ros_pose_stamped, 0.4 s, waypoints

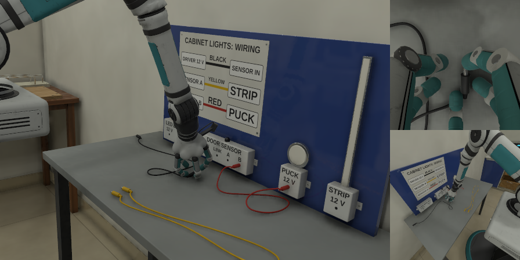R 643 -27 828, 41 26 -87, -74 -47 -49, 42, tips 0 -26 147, 25 -8 147, 18 25 148, -17 25 148, -25 -8 146. Base. Camera -113 -912 1301, 62 73 -29, 77 -64 5
pose: {position: {x: 0.6433, y: -0.0272, z: 0.8281}, orientation: {x: -0.849, y: 0.465, z: -0.120, w: 0.220}}
gripper: {position: 0.0420}
thumb: {thumb_x: 0.0000, thumb_y: -0.0261, thumb_z: 0.1465}
index: {index_x: 0.0250, index_y: -0.0083, index_z: 0.1468}
middle: {middle_x: 0.0178, middle_y: 0.0249, middle_z: 0.1480}
ring: {ring_x: -0.0166, ring_y: 0.0253, ring_z: 0.1476}
little: {little_x: -0.0251, little_y: -0.0077, little_z: 0.1465}
base: {forward: 0.0000, left: 0.0000, turn_left: 0.000}

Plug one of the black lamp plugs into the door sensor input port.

pose: {position: {x: 0.6499, y: -0.0269, z: 0.8513}, orientation: {x: -0.831, y: 0.484, z: -0.138, w: 0.236}}
gripper: {position: 0.0398}
thumb: {thumb_x: 0.0000, thumb_y: -0.0259, thumb_z: 0.1465}
index: {index_x: 0.0251, index_y: -0.0084, index_z: 0.1468}
middle: {middle_x: 0.0153, middle_y: 0.0212, middle_z: 0.1472}
ring: {ring_x: -0.0166, ring_y: 0.0242, ring_z: 0.1482}
little: {little_x: -0.0252, little_y: -0.0077, little_z: 0.1464}
base: {forward: 0.0001, left: 0.0000, turn_left: 0.000}
